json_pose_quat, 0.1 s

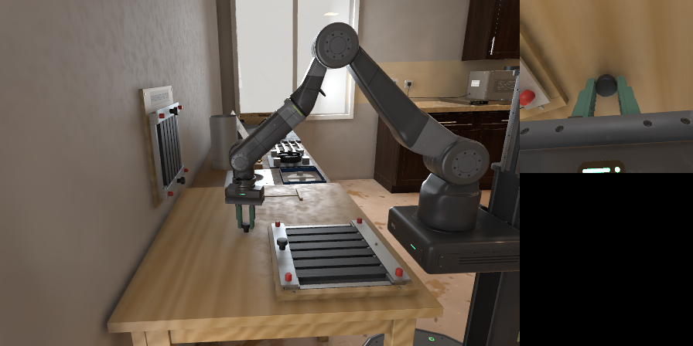R 620 -96 25, 0 0 -100, 97 -25 0, 26. Base. Camera 591 824 464, -2 -96 -29, -100 3 -3
{"arm": {"position": [0.620, -0.096, 0.025], "rotation": [0.001, -0.790, -0.613, 0.000], "gripper": 0.026}, "base": [0.000, 0.000, 0.000]}

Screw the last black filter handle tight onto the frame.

{"arm": {"position": [0.619, -0.096, 0.031], "gripper": 0.001}}
